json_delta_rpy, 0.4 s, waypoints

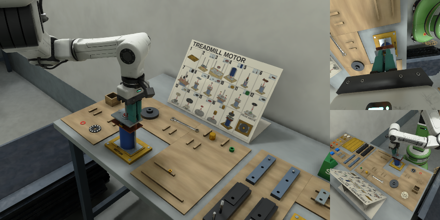R 620 -37 153, 0 -1 -100, -100 0 0, 9. Base. Camera 112 -620 686, 63 56 -55, 68 -73 3

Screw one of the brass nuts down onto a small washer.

{"arm": {"position": {"x": -0.7, "y": -0.4, "z": -1.3}, "rotation": {"roll": 0.1, "pitch": 0.1, "yaw": -54.6}, "grip": 0.04}, "base": {"forward": 0.1, "left": 0.1, "turn_left": 0.0}}
